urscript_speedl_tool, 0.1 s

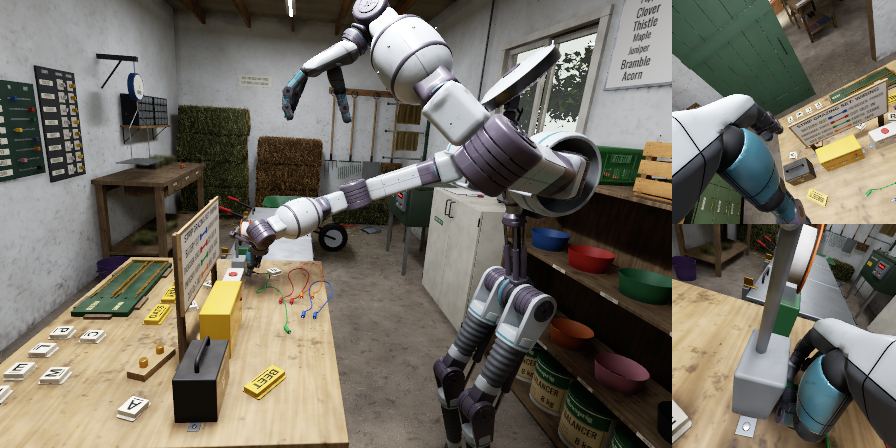R -312 611 1395, -25 97 2, 7 0 100, 0, tips 21 44 132, 28 69 135, 9 56 79. L -44 -14 950, 0 100 0, 97 0 23, 119, tips 21 14 152, 30 -130 154, 6 -130 154. Base. Camera 643, 2 26 96, 100 -6 0

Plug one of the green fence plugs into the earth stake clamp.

speedl(in_tool([0.000, 0.000, 0.000, 0.00, 0.00, 0.00]), a=5) # right
rq_move(254) # right
set_thumb([0.000, 0.000, 0.000]) # right
set_index([0.000, 0.000, 0.000]) # right
set_middle([0.000, 0.000, 0.000]) # right
speedl(in_tool([0.000, 0.000, 0.000, 0.00, 0.00, 0.00]), a=5) # left
rq_move(0) # left
set_thumb([0.000, 0.000, 0.000]) # left
set_index([0.000, 0.000, 0.000]) # left
set_middle([0.000, 0.000, 0.000]) # left
set_base([0.000, 0.000, 0.00])
